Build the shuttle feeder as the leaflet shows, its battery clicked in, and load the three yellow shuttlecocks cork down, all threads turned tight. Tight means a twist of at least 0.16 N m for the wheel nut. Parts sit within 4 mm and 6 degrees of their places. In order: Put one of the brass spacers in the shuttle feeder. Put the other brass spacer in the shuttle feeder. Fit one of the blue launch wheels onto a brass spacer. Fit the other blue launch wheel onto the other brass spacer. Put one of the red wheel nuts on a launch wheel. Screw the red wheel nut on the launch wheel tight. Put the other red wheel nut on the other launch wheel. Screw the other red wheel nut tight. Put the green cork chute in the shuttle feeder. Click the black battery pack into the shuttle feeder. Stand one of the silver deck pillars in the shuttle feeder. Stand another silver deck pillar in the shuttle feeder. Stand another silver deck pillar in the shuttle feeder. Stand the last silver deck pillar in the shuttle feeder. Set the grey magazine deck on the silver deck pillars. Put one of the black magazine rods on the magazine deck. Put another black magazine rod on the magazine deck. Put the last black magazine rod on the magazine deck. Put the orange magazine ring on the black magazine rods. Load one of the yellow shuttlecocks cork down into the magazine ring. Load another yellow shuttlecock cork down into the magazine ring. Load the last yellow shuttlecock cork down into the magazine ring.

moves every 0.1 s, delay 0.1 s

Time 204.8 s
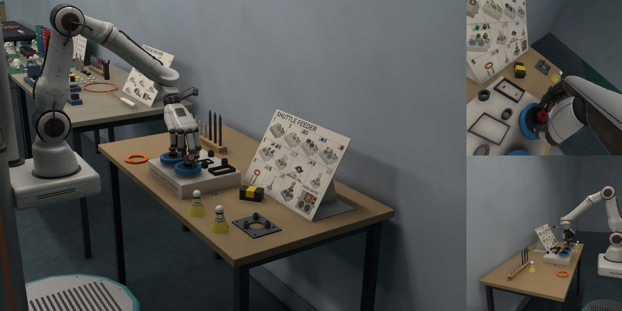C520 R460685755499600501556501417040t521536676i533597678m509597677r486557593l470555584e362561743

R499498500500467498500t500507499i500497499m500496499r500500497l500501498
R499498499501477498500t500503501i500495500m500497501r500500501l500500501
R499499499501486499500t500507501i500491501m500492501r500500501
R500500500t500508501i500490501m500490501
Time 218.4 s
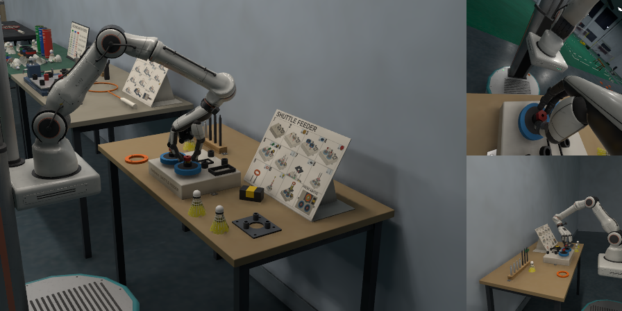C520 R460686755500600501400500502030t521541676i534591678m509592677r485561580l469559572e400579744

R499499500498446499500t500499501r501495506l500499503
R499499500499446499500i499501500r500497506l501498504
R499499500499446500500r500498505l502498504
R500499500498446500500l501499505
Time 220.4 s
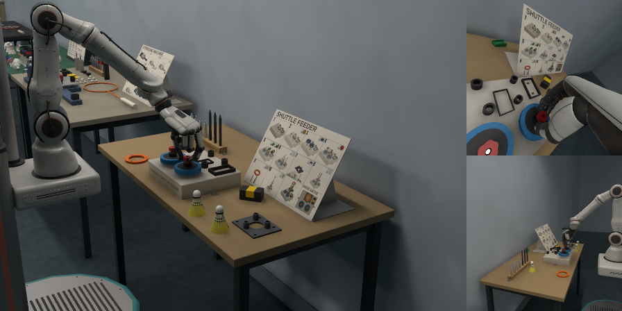C520 R460686755500600500592500460023t521542676i534585678m509587678r486557593l470555585e350559737

R499500500500502500500t502523493i498489496m499488495r500500496l501501496
R499500500500508500500t502520494i498490496r500500496l501501496
R500500500500516500500r500501496
R500500500500526501500t501521493r500501496l500501497
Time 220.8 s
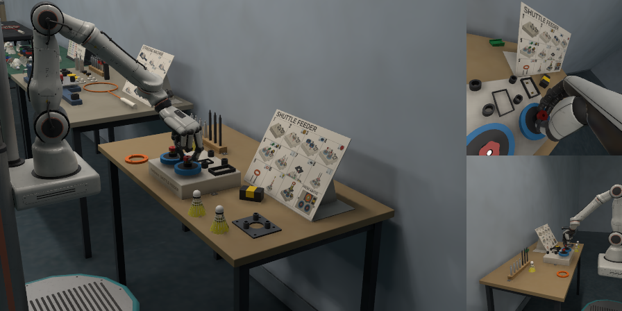C520 R460686755500600500588500453020t522546676i534586678m508587678r486557587l470557578e352559738

R500500500500536501500t502524492i498488496m500487494r500501496l500501497
R500500500500544501500t502527491i498486496m500485494r500501496l500501497
R499500499500550501500t502528490i498486495r500501496l500501497
R499500499500553501500l500501497
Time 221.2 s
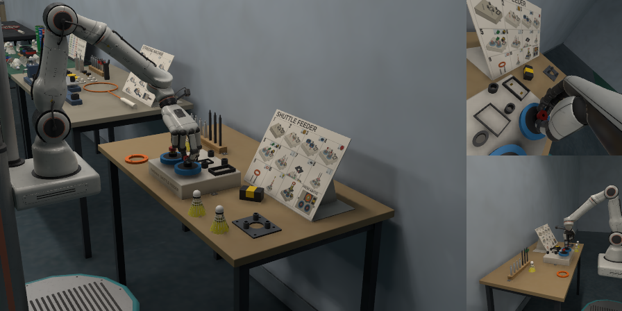C520 R460686755501600501548501412019t522546676i534586678m509587678r486558582l470558575e366562745

R499500500500554501500r499502498l500501498
R499500500500555502500
R499500500500551502500
R499500499501542502500
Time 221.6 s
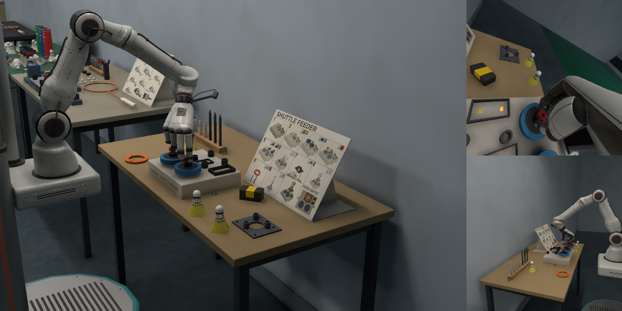C520 R460686755501600500468500405019t522546676i534586678m509587678r486560580l469559572e385571752

R498500500501533501500
R498500500501523501500
R498500500501514501500m499483493r500501499
R497500501501506500500
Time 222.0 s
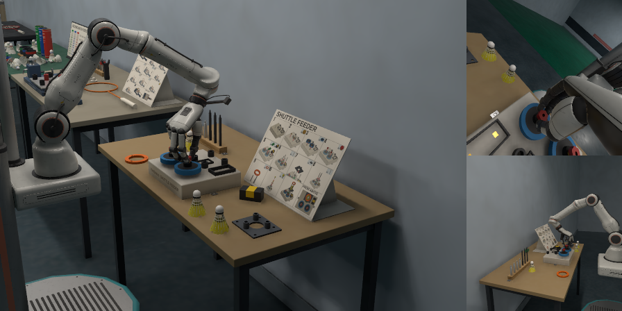C520 R460686755500600500430500429019t518546676i534585677m509588678r486560580l469559572e393575752

R497500501t507528490i497488496m498483492
hold
hold
R497500501500505500500
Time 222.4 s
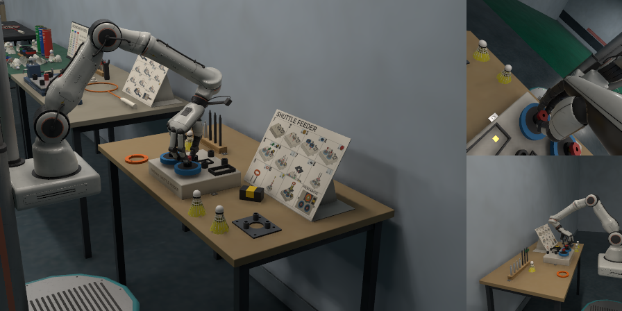C520 R460686755500600500428500431019t519546676i534585677m508587678r486561579l469559572e393575751

R497500501500511500500
R497500501501519500500
R497500501501526500500t508528491
R498500500501529501500
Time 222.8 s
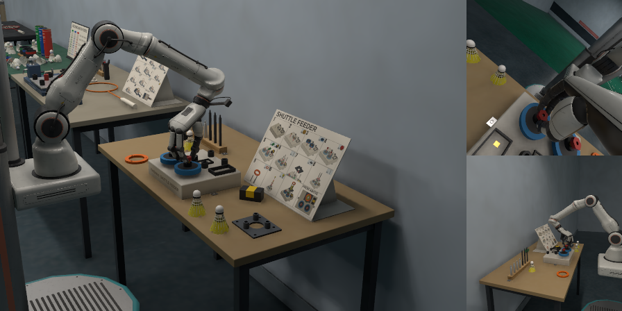C520 R460686755501600500415501447018t518546676i535585677m508587678r486561579l469559572e397577750

R497500500501528501500
R497500501501522500500t511528490
R497500501501515499500
R498500501501508500500t513529490i497487495
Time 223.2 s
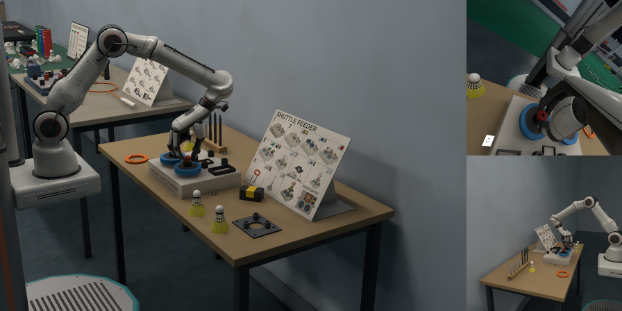C520 R460686755500600500402500480018t516546676i535585678m508585677r486561579l469559572e400579747

hold
Rt513529490i496485495m500488495
hold
hold
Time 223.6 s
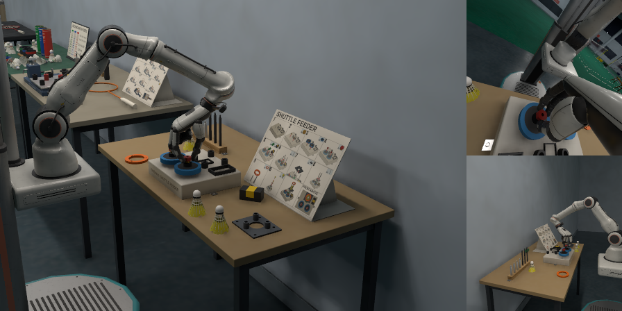C520 R460686756500600500401500485018t517546676i535587678m508584677r486561579l469559572e400579746

R498499499t507515496i498492497m500494497
Rt499500500i500499500m500499500
Rt500499500i500501500m500501500
Rt501499500i500502500m500502500
R499499499t501499500i500502500m500502500
Rt501498500i500503500m500503500
Rt503492500i500508500m500509500r500500504l501498504
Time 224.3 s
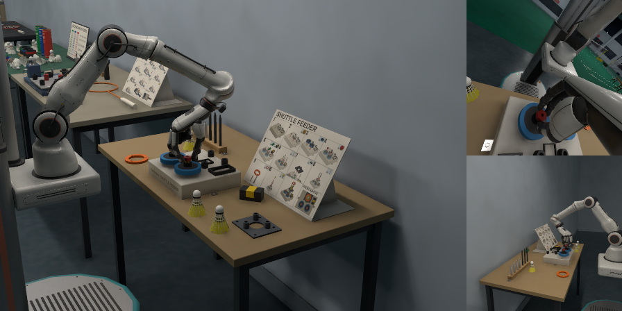C520 R460686756500600500401500485024t516543676i535589678m508586677r486561579l469559572e400579746

Rt505491500i499507500m501510501r500498505l500498504
Rt504495500i499505500r500497510l501497508
Rl501498506
R499496499r500500505l501500505
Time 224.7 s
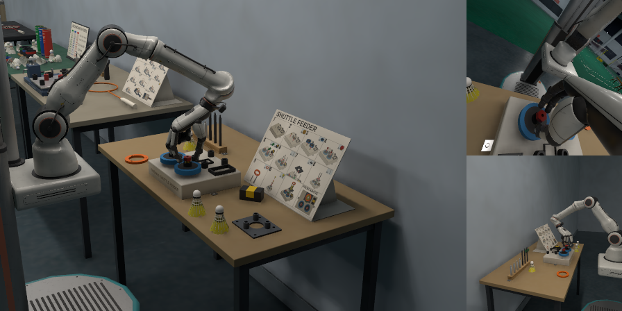C520 R460686755500600500401500485040t520535676i534596678m508596678r486558587l469556579e400579746

R499490499r500500503l500500502
R499485500r500500503l500500503
R499485500m500501500
R500489500r500499502l501500502
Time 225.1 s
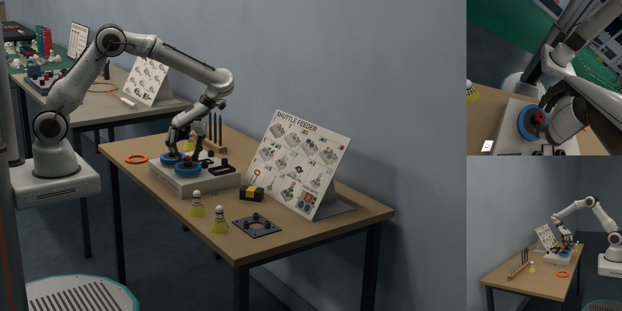C520 R460682755500600501401500485040t521536676i534597678m509596678r486558592l469556583e398578746

R500494499
hold
hold
hold
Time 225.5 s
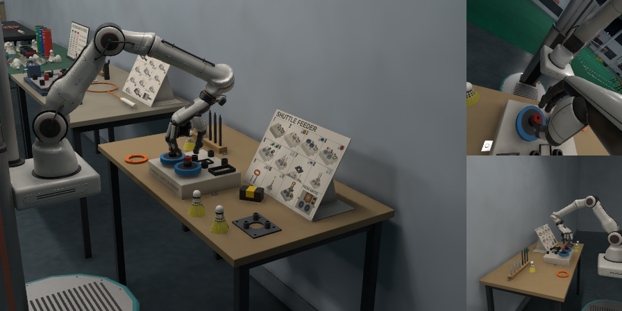C520 R460679755500600501401500485040t521536676i534597678m509597678r486557594l470556584e398577746

Rt501499501i500503501m500499499
Rt500488503i498516503m499487492
Rt500472503i494533503m499470468
Rt500458499i494541499m500468446
Rt501466497i490533495m502483445
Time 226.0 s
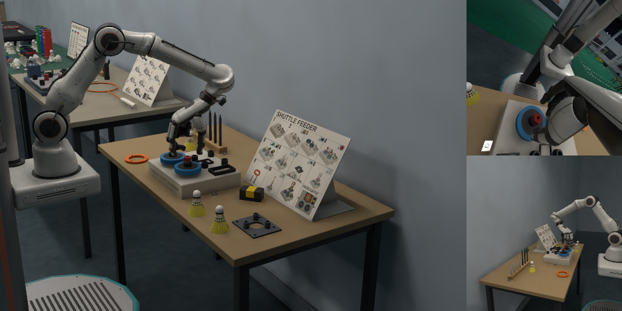C520 R460679755500600500401500485061t521516680i530623682m507573655r486557594l470556584e398577746

Rt501476496i493518495m502495463
Ri495507497
Rm500499494
hold
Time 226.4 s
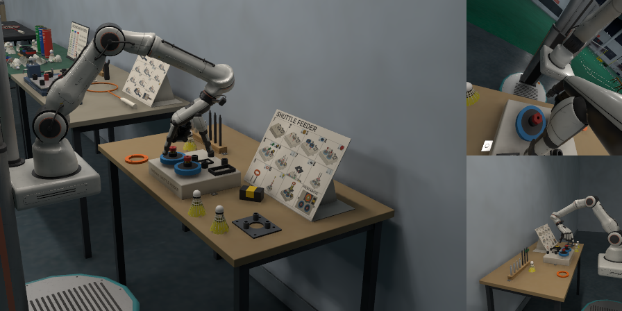C520 R460679755500600500401500485099t522485675i522648676m509562607r486557594l470556584e398577746

hold
Rt500506501i500493502
Rt500511501i500486502
Rt500515501i500482502
Rt500513500i500487500
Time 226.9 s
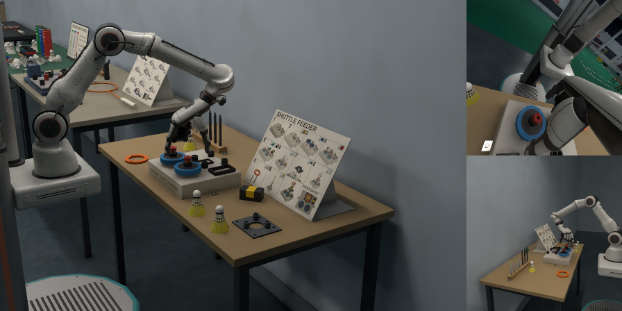C520 R460679755500600500401500485081t522496677i522634678m509562606r486557594l470556584e398577746

Rt500512500i500489500
Rt499513500i499489500
Rt499514500i499488500
Rt500512500i500489500
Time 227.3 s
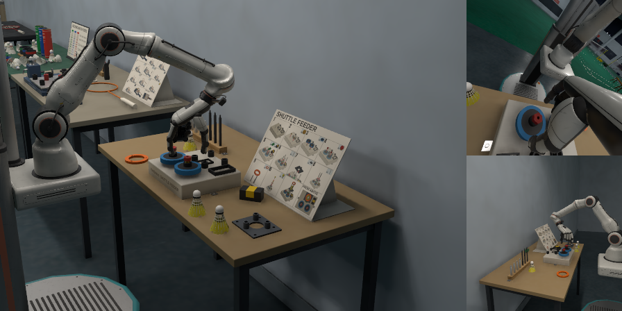C520 R460679755500600500401500485057t521512677i521619678m509562606r486557594l470556584e398577746

Rt500510500i500489500
Rt500510500i500488500
Rt500509500i500489500
Rt500509500i500494500
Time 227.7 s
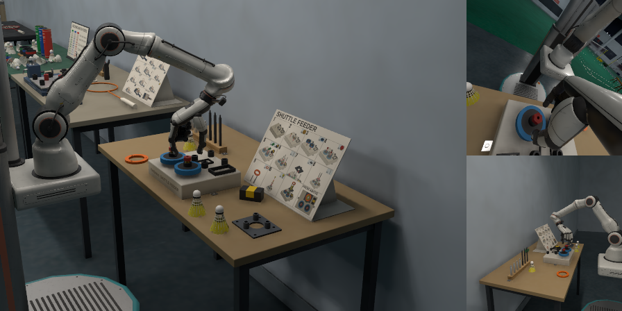C520 R460679755500600500401500485037t521525677i521605678m509562606r486557594l470556584e398577746

Rt501500500i500497500m500500499
Rt501506499i501491498m500500497r500501498l500500498
Rt500502500i500498500m499500500r500501500l500499500
Rt500504499i500496499m500500501l500499500
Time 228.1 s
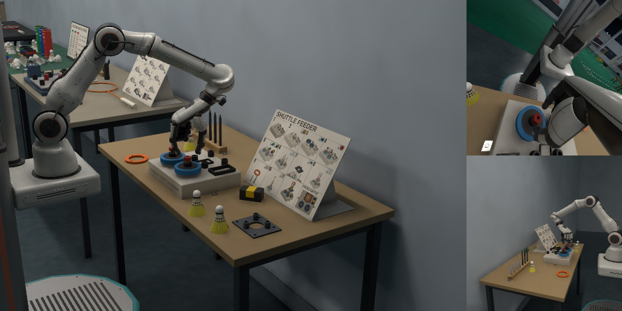C520 R460679755500600500401500485029t522530676i522598677m509562604r486557593l470556584e398577746

Rt499499501i499503501r500500501l500500501
Rt500501500
hold
Rt500501500i500501500
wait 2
R499498500500498499500
R500496500501496498500
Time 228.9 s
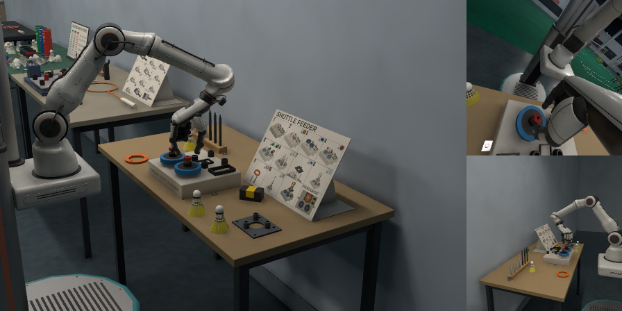C520 R460679755500600500401500484029t522532677i522601678m509562605r486558594l469555584e397577746

R502493502501492498500
R505492503501488497500
R508494505501485496500
R510496506501483496500
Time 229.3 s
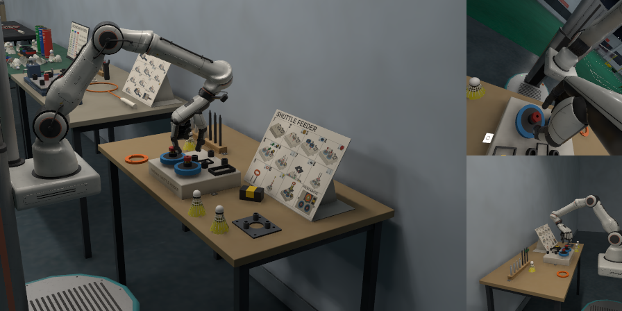C520 R462677756504600503405504471029t522532677i522601678m509562605r486558594l469555584e395576747

R511497507500482496500
R513498508500481496500
R513499509499481497500
R512499508499482498500
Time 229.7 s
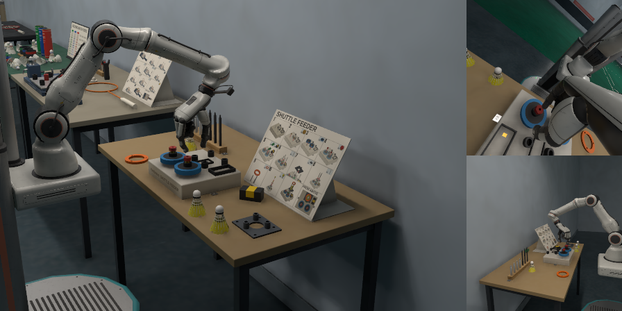C520 R468676760508600505417509445029t522532677i522601678m509562605r486558594l469555584e394576751

R511499508499482498500
R512500508499482498500
R512500508499482499500
R511500508499482500500
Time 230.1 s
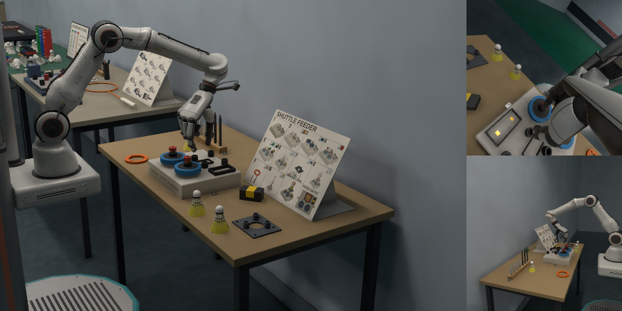C520 R473677764508600506435509425029t522532677i522601678m509562605r486558594l469555584e394577754

R510500507499482500500
R509501507499482501500
R509501508499482501500
R509501507499482501500
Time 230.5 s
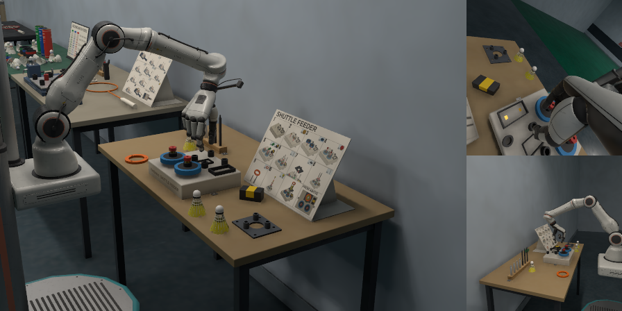C520 R478677767504600506458507409029t522532677i522601678m509562605r486558594l469555584e394577757

R508501507498482501500
R508501507498482502500
R507501507498482502500
R508501506498482502500
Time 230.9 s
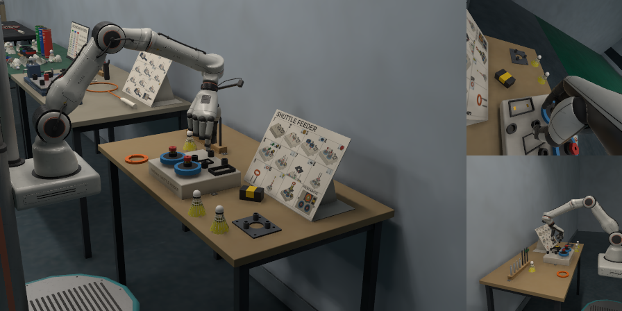C520 R481678770500600504481504402029t522532677i522601678m509562605r486558594l469555584e394578759

R507501507498482503500
R507501506498482503500
R507501507498483503500
R507502507498483503500
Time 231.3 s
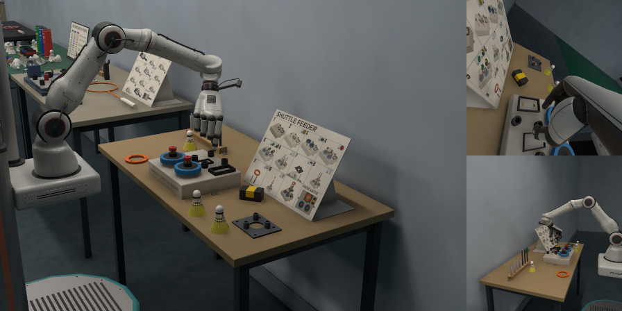C520 R484679773494600500509501400029t522532677i522601678m509562605r486558594l469555584e394578760

R507502507498482503500
R507502507498482503500
R508502507497483503500
R508503507497483504500
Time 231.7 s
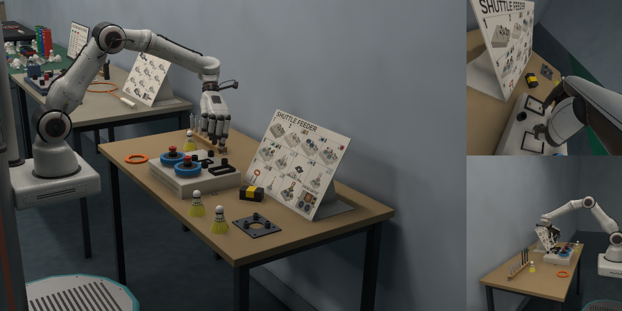C520 R487680776489599494535499406029t522532677i522601678m509562605r486558594l469555584e394579762

R508503508497482504500
R508503507497482503500
R509503507497483503500
R510503508497483503500
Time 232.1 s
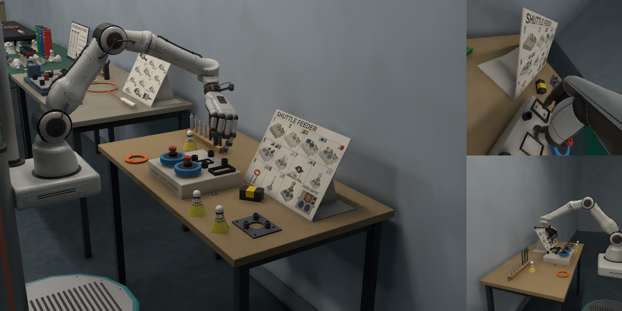C520 R491682779484598484562497421029t522532677i522601678m509562605r486558594l469555584e394580764

R510503509497482503500
R510504509497482503500
R511505509497483503500
R512505509497483503500
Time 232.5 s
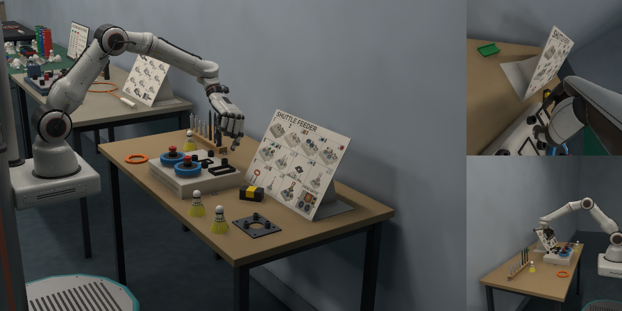C520 R496684783484595474581498441029t522532677i522601678m509562605r486558594l469555584e396582766

R513505509497482503500
R514504510497482502500
R515505511497482502500
R516506511497483502500
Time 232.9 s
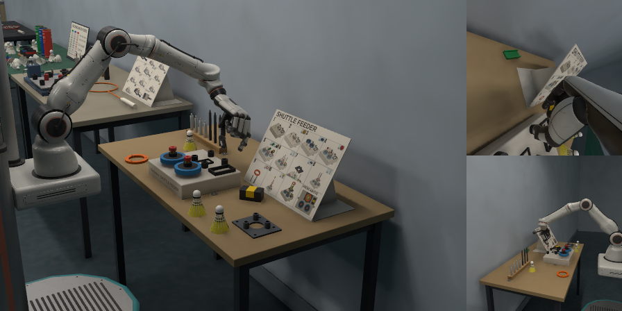C520 R502686786486593466592499462029t522532677i522601678m509562605r486558594l469555584e397583767

R517506511497483502500
R518506511497482501500
R519506511497482501500
R521507512497482500500
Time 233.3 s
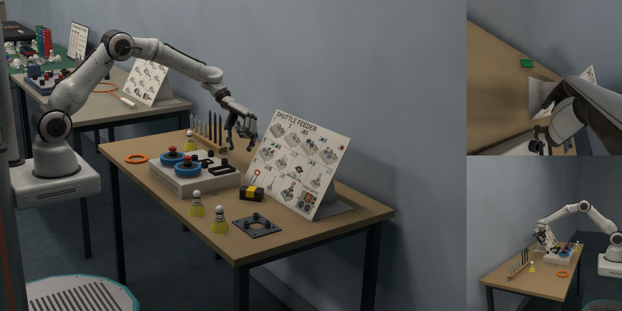C520 R511689792494590456600502491029t522532677i522601678m509562605r486558594l469555584e401587769

R523508513497482500500
R524508513497482500500
R525508513497482499500
R527509513497482498500
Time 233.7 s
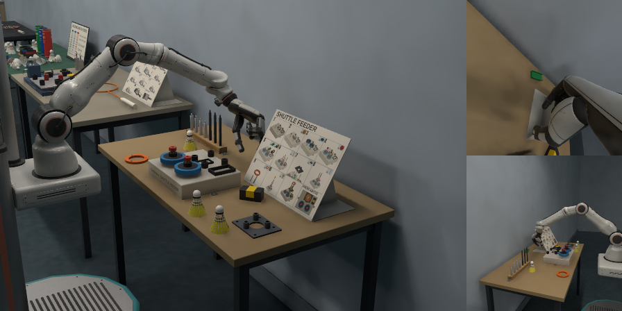C520 R522693797505587451598504518029t522532677i522601678m509562605r486558594l469555584e405593770

R529509514497482498500
R530509514497482498500
R532510514498482497500
R534510514498482496500
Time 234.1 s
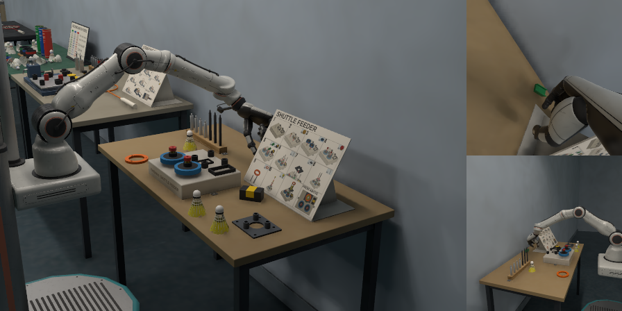C520 R533696803518584448591505540029t522532677i522601678m509562605r486558594l469555584e410600771

R535511514498482495500
R536511514499482495500
R533512512499483495500
R529511509500485494500
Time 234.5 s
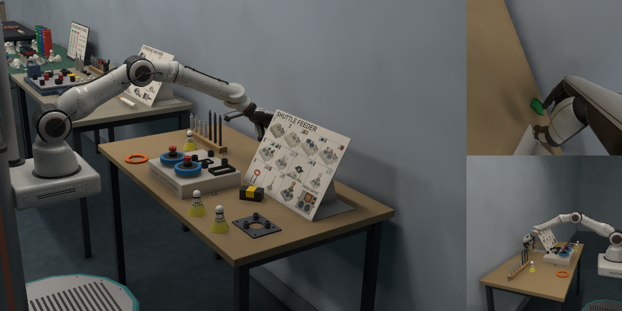C520 R551702811537580452576504565029t522532677i522601678m509562605r486558594l469555584e419615772

R521509505500488495500
R513505501501493496500
R506502500501496497500
hold
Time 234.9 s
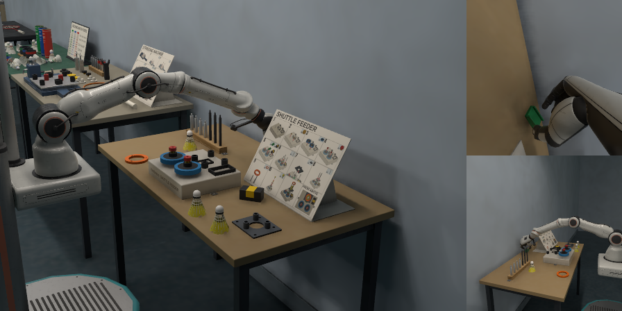C520 R560706814548577457566501576029t522532677i522601678m509562605r486558594l469555584e421621771

hold
hold
hold
hold
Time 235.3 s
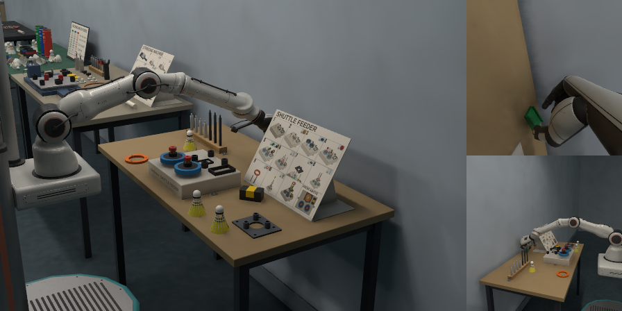C520 R560706814549577458565500576029t522532677i522601678m509562605r486558594l469555584e421620770

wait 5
R499500499500501500500
R499503499500502501500
R501508497500502501500
R504511495500502500500
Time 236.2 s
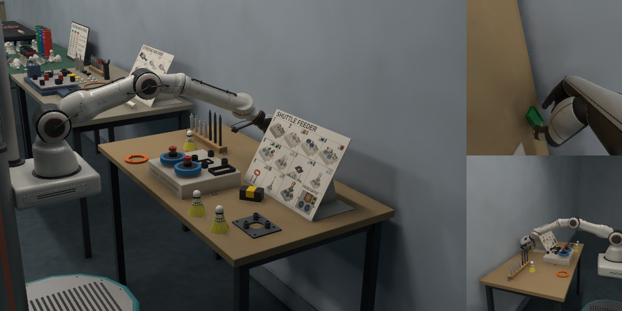C520 R560707813547577457566501575029t522532677i522601678m509562605r486558594l469555584e422621771

R506511493
R506510493t500503500i500497500
R504507495t500508500i500491500
R502504497t500512500i500487500
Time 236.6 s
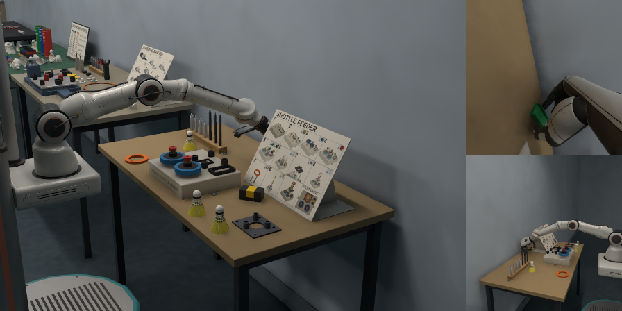C520 R563712811546577456567501574026t522533677i522600678m509562605r486558594l469555584e423627770

Rt499511500i500489500
Rt500502499i500496499m500500499r500500499
Rt501505498i501493497m500500496r500500496l501501496
Rt501504498i501494497m500499495
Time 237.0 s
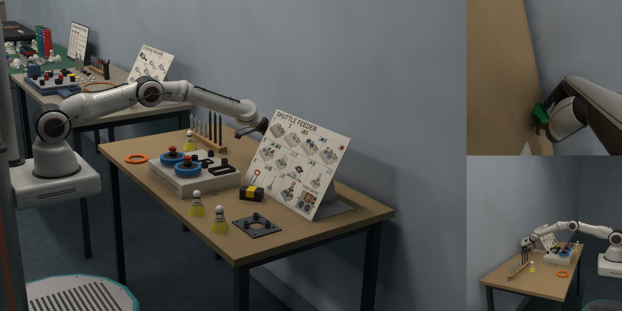C520 R563713810547577457567501574017t521539677i521593679m509562605r486558593l469555584e424628770

Rt501504499i501497499m500500495r500500496l501501496
Rm500500495r500500496l500501497
Ri500498500m500500496r500500496l500501497
R499497500i500497499m500500496r499501497l500501497
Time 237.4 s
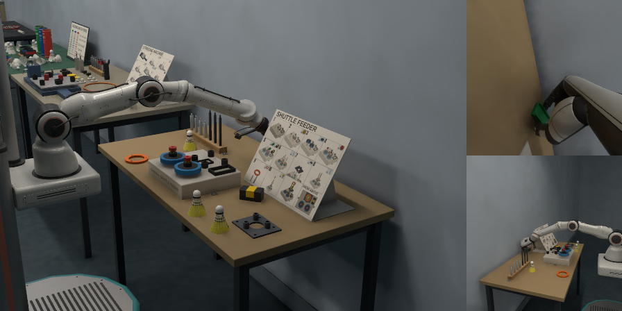C520 R563713810547577457567501574017t522539676i522592678m509562597r486558587l470557578e424628770

R498493500t500506499i500496499m500501497r499501497l500501497
R494486500m500501497r500501497
R488479501t500504499i500497499r500501498
R477477503i500496499
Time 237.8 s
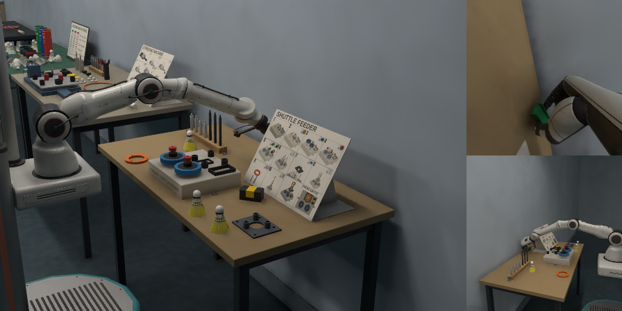C520 R561708811547577457567501574017t522539676i521593678m509563594r486559583l469558575e422622770

R466480504
R456484505500499500500m500500501l501499501
R450487505t500505499i501495499m499500500l501500500
R446492506t500506499i501494499m500500499r500501499l501500499
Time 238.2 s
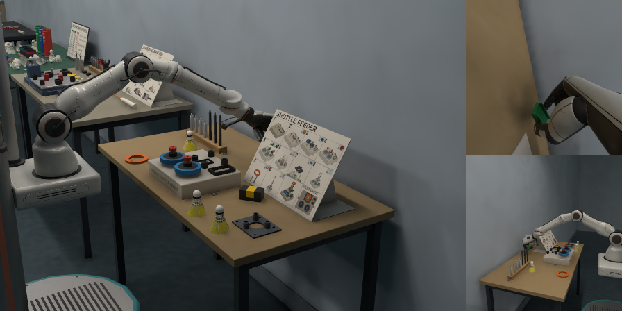C520 R547702813549576458566499575017t522539676i521593678m509563594r486559583l469558576e415606770

R444496506t500507499i501493499m500501497r500502498l500501498
R444502506499500502500t501508498i501492498m500501497r500501497l500501498
R447506505t501509498i501491498m500501497r499501497l500501498
R457513503
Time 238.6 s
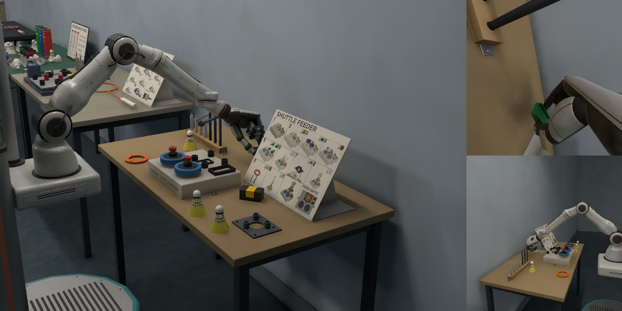C520 R523700816549576459565499576017t522540676i522593678m509564591r486560581l469559574e403590770

R466518503500500501500
R480518501r500501499
R491512499
R497506499
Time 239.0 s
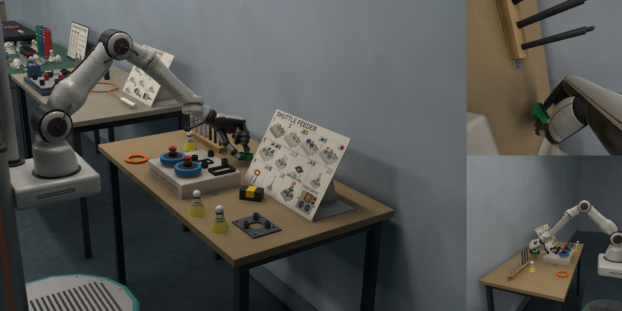C520 R511707817549577459565500576017t522540676i522592678m509564589r486561580l469559573e398586771

Rt500506499i501494499
Rt500503499i500497499m500500501r500500501l501500501
Rm500499503r500499502l501499502
Rm500499504r500499503l501499503
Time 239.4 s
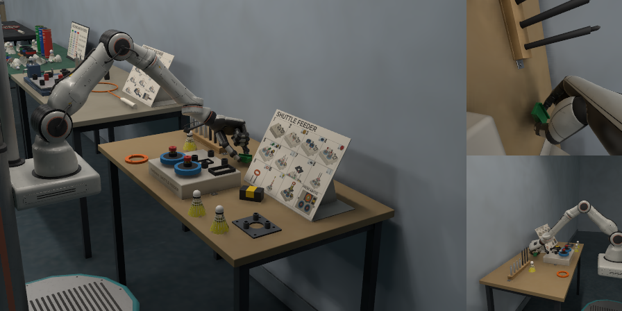C520 R511708817549577459565500576018t522539676i521593678m509564591r486561581l469559574e398587772

Rr500499503
hold
hold
Rt500503500m500500502l501499501
hold
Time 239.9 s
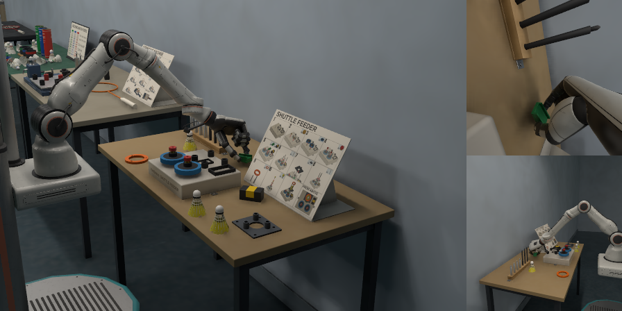C520 R511708817549577459565500576017t522539676i521593678m509563594r486560584l469558576e398587771

R500499498
hold
R500499499
hold
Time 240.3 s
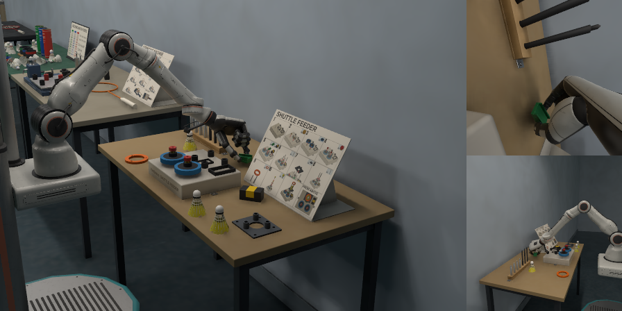C520 R511708817549577459565500576017t522539676i521593678m510562595r486559584l470557576e398587771

hold
R499502500498500500500
R499505500496500499500
R498509500496500499500
R498509500497500499500
